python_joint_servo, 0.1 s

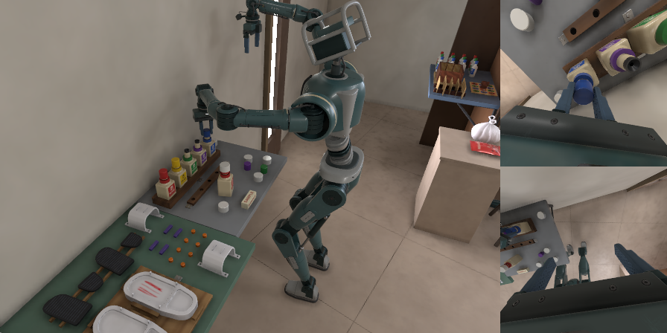R joints 141 26 -128 64 -46 102 -154, 505 -237 463, 0 0 -100, 0 -100 0, 110. L joints 89 24 -91 69 -91 88 0, 567 139 153, 0 0 -100, 71 71 0, 33. Torso joints 406. Base. Camera -225 1368 985, 34 -74 -58, -91 -42 1
right.servo_j([2.462, 0.462, -2.233, 1.111, -0.811, 1.780, -2.681])
right.gripper.move(0.110)
left.servo_j([1.546, 0.416, -1.596, 1.201, -1.581, 1.532, -0.002])
left.gripper.move(0.033)
torso.move(0.406)
base.move(0.000, 0.000, 0.000)

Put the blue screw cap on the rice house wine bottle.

right.servo_j([2.461, 0.461, -2.233, 1.109, -0.811, 1.781, -2.682])
left.servo_j([1.542, 0.418, -1.595, 1.200, -1.585, 1.529, -0.484])
left.gripper.move(0.000)
